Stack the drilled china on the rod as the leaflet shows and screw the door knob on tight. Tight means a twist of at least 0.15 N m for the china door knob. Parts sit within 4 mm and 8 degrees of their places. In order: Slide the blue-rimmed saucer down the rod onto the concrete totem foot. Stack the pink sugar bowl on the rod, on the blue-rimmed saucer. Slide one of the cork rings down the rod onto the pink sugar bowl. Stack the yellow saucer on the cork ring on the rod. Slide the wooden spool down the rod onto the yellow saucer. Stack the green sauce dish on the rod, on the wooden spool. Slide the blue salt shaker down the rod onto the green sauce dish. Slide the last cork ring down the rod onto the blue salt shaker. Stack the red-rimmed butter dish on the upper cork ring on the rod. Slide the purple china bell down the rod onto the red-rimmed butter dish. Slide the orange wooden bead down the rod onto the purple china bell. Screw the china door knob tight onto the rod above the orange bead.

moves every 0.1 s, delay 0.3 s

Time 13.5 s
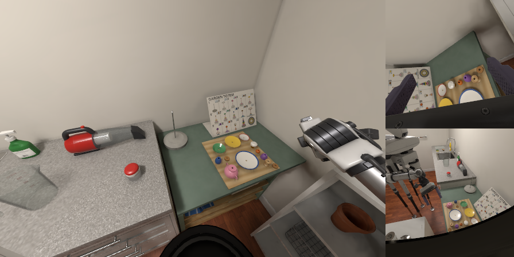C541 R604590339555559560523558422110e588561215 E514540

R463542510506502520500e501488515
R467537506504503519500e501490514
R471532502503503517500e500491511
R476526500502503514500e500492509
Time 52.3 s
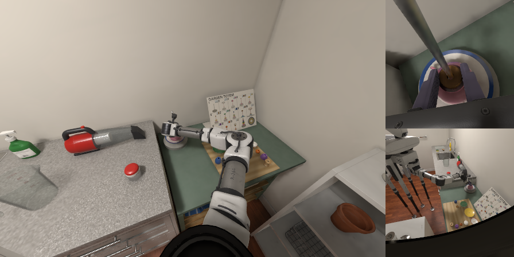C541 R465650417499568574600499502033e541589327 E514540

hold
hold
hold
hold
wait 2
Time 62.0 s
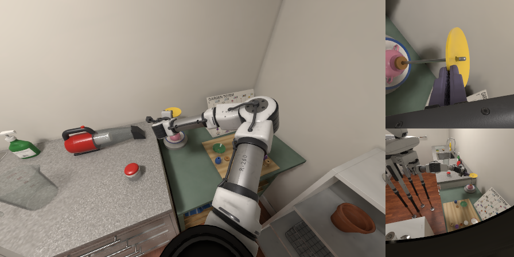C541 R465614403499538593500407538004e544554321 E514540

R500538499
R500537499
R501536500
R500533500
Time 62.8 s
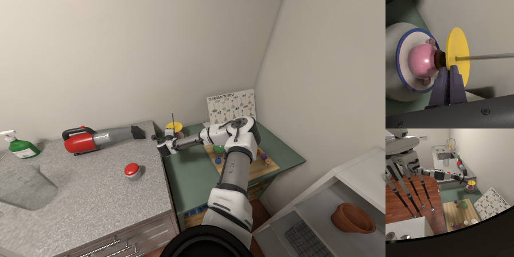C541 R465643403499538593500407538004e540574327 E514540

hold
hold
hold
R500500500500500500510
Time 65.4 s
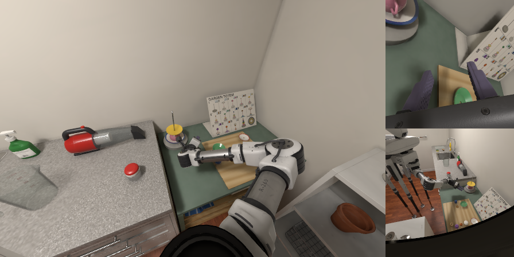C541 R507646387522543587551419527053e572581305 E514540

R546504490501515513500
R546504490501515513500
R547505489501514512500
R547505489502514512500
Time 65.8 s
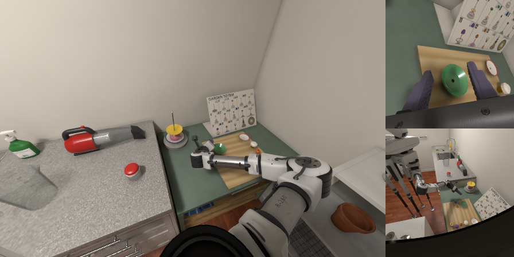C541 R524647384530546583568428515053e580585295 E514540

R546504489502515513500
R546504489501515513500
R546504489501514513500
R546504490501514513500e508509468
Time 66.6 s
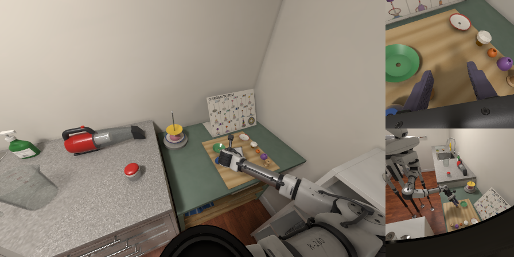C541 R565651376543559568589460478053e593591265 E514540

R546505489502514513500
R546504490501515513500
R545504490501515512500
R543504490501514512500
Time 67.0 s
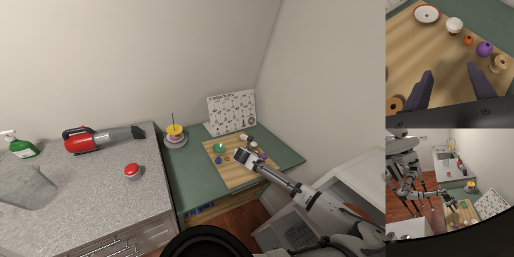C541 R582652372545565561589474461053e594592257 E514540

R540504490501512511500
R533502492501510509500
R522502495501507506500
R511501497501504503500
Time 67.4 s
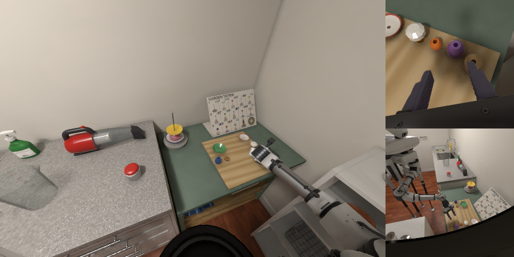C541 R601654368545573552582491443053e594593251 E514540

hold
hold
hold
R502509503
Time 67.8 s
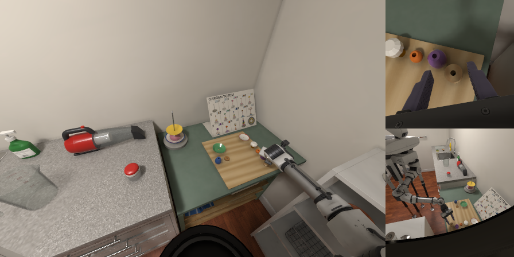C541 R611655366543576548576499435053e594594248 E514540

R504519505
R504524505
R502522503500500500460
R501514501500500500460
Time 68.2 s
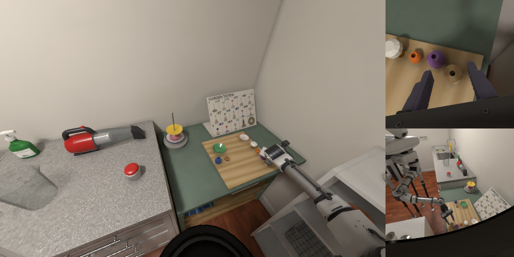C541 R611657367543576548575499434053e594596250 E514540

R500507500500500500460
R500502500500500500460
R500501500500500500467
hold
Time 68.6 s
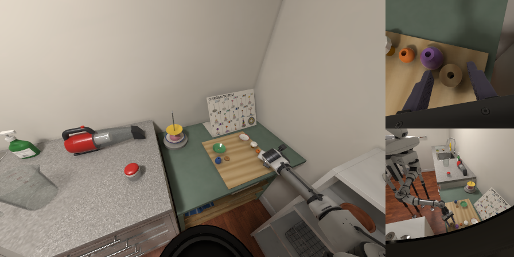C541 R612665368543576548575499434039e593599251 E514540

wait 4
R500491500
R499481500
R492469502500499500500
R482465505499497500500
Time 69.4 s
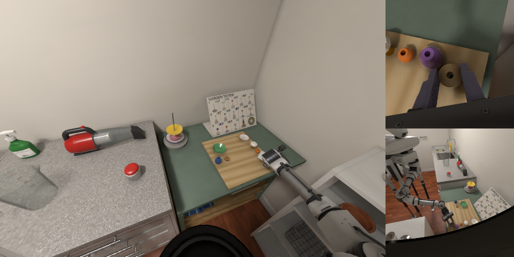C541 R612665368543576548575499434033e594599251 E514540

R467468511499495500500
R455475515500493500500
R448478516500492500500
R447478516500492500500
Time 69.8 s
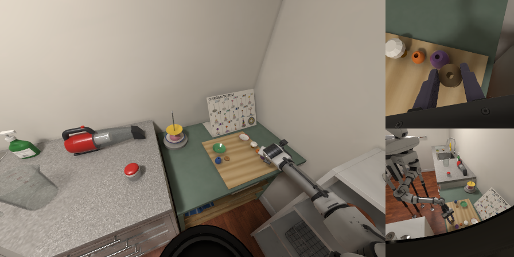C541 R607652369542577549577499436033e595592252 E514540

R447478516500492500500
R447479517500492501500
R448479516500492500500
R448478516500491500500
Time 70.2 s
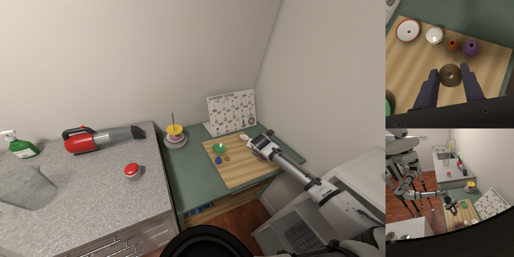C541 R586643375536576553584499445033e594588259 E514540

R447478516500491500500e494485529
R448478517500492500500
R447478516500492500500
R447478516500492501500
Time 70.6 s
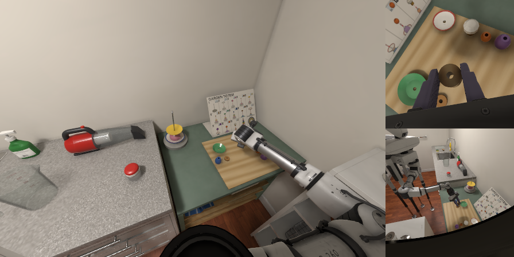C541 R564634381529576557590499456033e592583270 E514540

R448478516500492501500
R448479516500492500500
R447479516500492500500
R447478516500492500500
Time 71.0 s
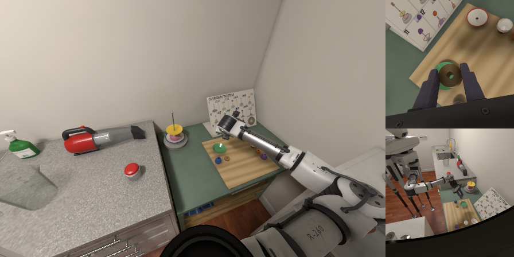C541 R542625387522577560594499466033e586578284 E514540

R447478516500492500500e477484533
R448478516500492500500
R447478516501491500500
R447478516501491500500
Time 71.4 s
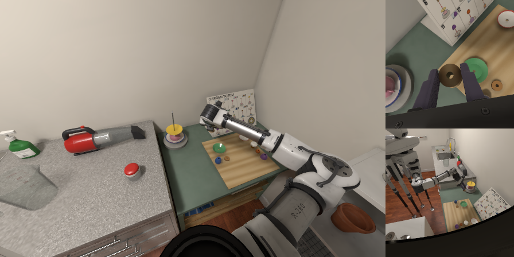C541 R523617392516577562597499476033e580575294 E514540

R447479516500492500500
R448478516500492500500
R449479515500492500500e468488525
R453480514501493501500e468488522
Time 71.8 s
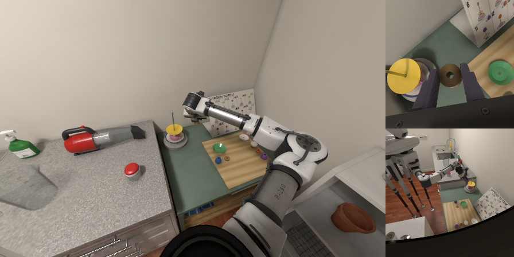C541 R498607399508577564599499489033e565569310 E514540

R462484511501494501500
R474489508500496500500
R487494504500498500500
hold
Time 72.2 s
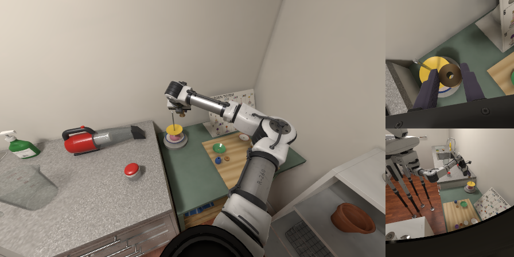C541 R480600404502577564600499498033e555565318 E514540

hold
hold
R495501507
R490502515
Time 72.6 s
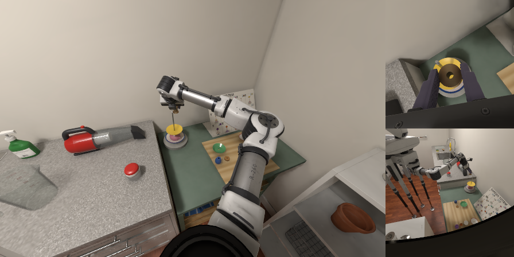C541 R472596406499576564600499502033e550564321 E514540

R485503522
R484503523
R487505518
R493508510501499499500
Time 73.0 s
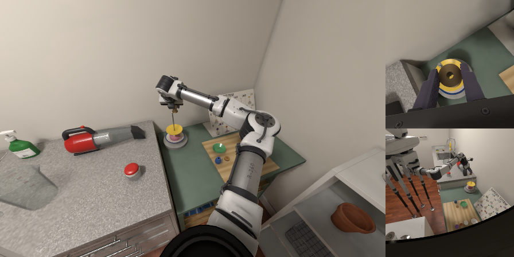C541 R470597409499577564600499502033e547564323 E514540

R498509504
R499508501
R500508500
R500509500
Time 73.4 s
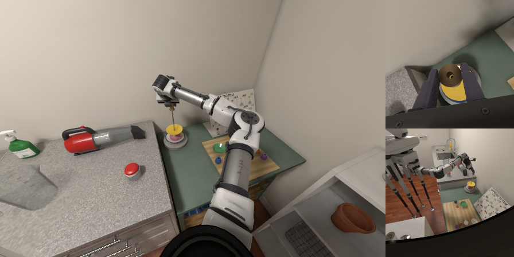C541 R465599416500577564600499502033e540566326 E514540

R500515500e502505500
R500523500e501507501
R500532500
R500537500
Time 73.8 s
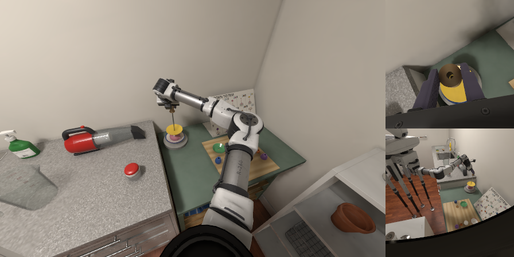C541 R465603416499576565600498503033e540569327 E514540

R500540500
R500540500
R500540500
R500540500e500517501
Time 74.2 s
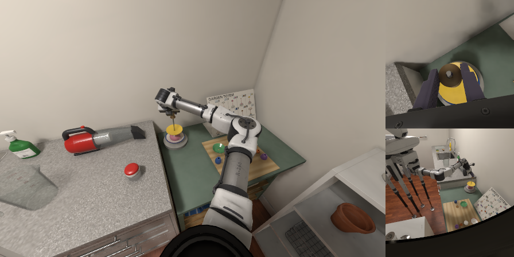C541 R465617416499576565600498503033e541576327 E514540

R500535500
R500528499
R500519499
R500512500
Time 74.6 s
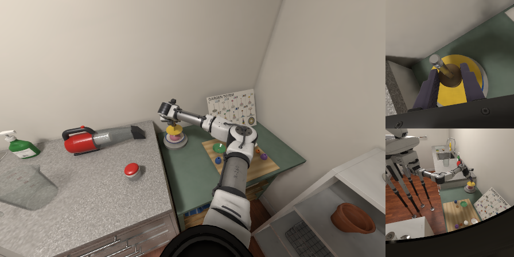C541 R465631417499576565600498503033e541582327 E514540

R500506500
hold
hold
R500500500500500500510
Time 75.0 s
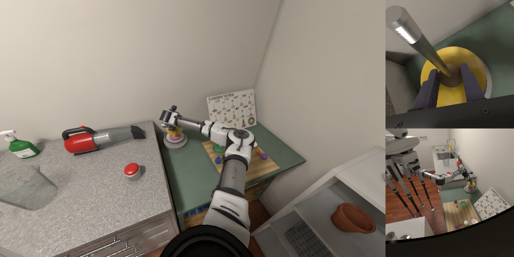C541 R465641416499576565600498503033e541586328 E514540

hold
hold
hold
hold
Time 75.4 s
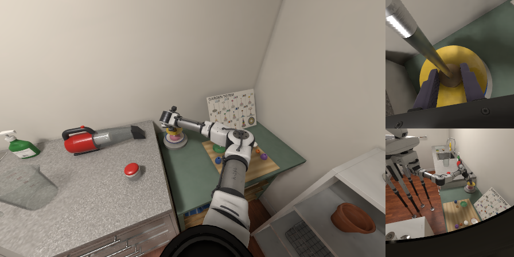C541 R465641416499576565600498503035e541586328 E514540

hold
R500493492
R502486483499501500540
R511482476498501500540
R524484476497502501540
R539492481496504501540
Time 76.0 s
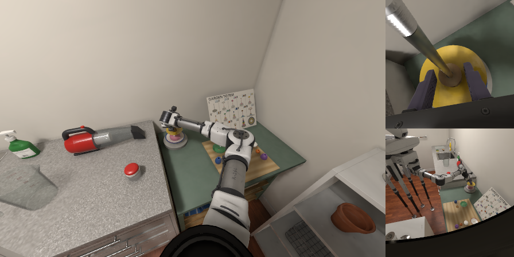C541 R465639414499576565600498503043e542585327 E514540

R551502485495505501540e535495479
R557509488494506501527
R558511489494506501500
R556514489493506501500
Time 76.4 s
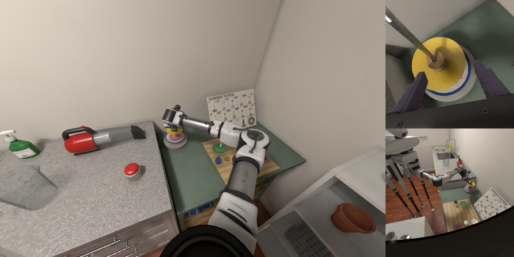C541 R477634406501579561600499499087e555582320 E514540

R556516489494506500500
R555518489494505500500
R554521489494505501500e523504474
R553523490494505501500
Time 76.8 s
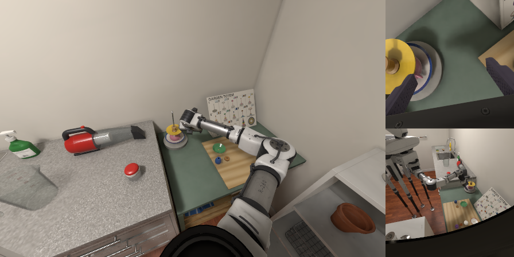C541 R500639402505584554600500490106e568584309 E514540

R552525490494506500500
R549527490495505500500
R545526491495505501500
R536522493496504501500
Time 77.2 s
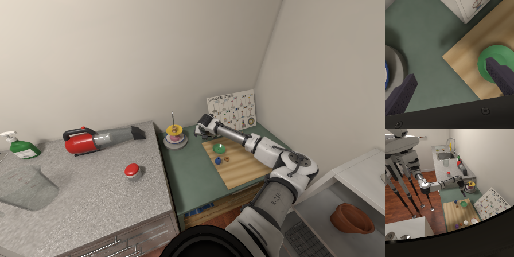C541 R523650398508588546599500483106e576588300 E514540

R525514495
R512507497499501500500
hold
hold
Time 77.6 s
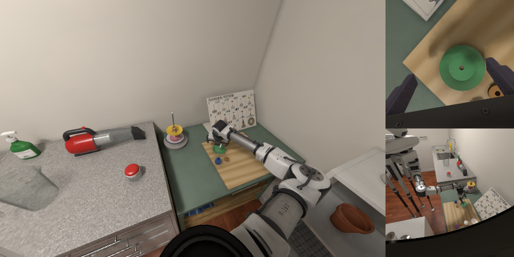C541 R540659395510591540597499477106e580593293 E514540

hold
R500509501
R500519501
R500524500
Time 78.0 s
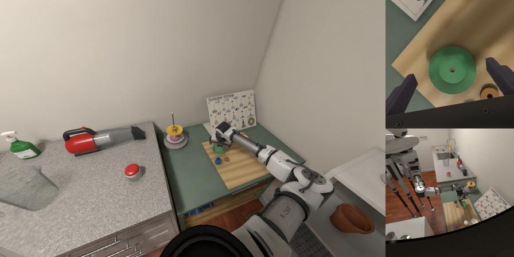C541 R542660394510591539597499476106e581593293 E514540

R500522500500500500460
R500514500500500500460
R500507500500500500460
hold
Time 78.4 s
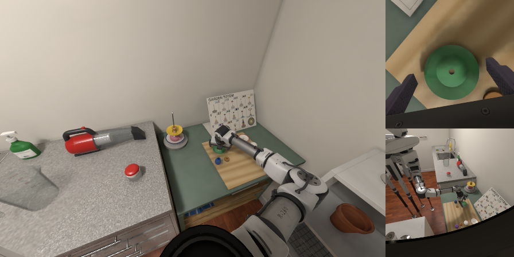C541 R542668394510591539597499477106e580596293 E514540

R500500499500500500460
R500500500500500500490
R500500500500500500490
R500500500500500500490
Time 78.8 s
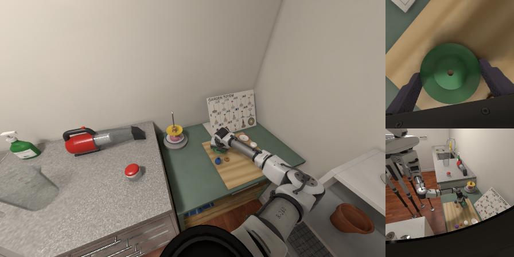C541 R542670394510591539597499477086e579598293 E514540

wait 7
R500491500
R499481500
R496469501
R489463502500499500500e501478504
R476460504500497500500
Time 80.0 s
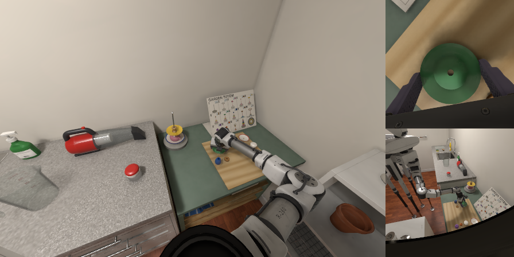C541 R542668394510591539597499477086e580597293 E514540

R464461505500496500500
R458463505500495500500
R458463506500495500500
R457463506500495500500
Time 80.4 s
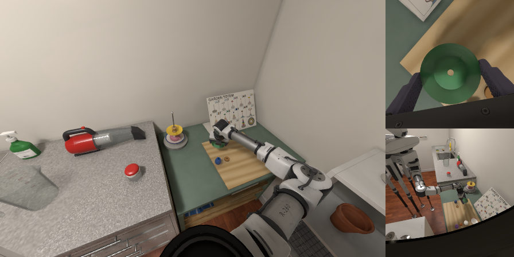C541 R537655395510591540598499478086e579590295 E514540

R457464506500495500500e481478522
R457464506500495500500
R457463506500495500500
R457464506500495500500
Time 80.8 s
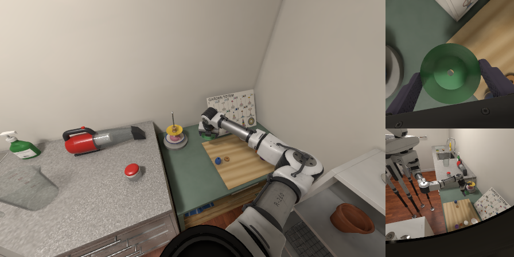C541 R517638397507591540599499486086e572581305 E514540

R458463506500495500500
R458463506500496500500
R458463506500496500500e472479518
R459465506500495500500e471479517
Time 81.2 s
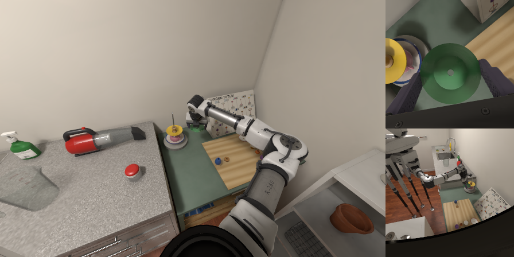C541 R500623399504591540600499493086e562574314 E514540

R462468505500495500500e473482514
R470474504
R479482503501498500500
R489491501
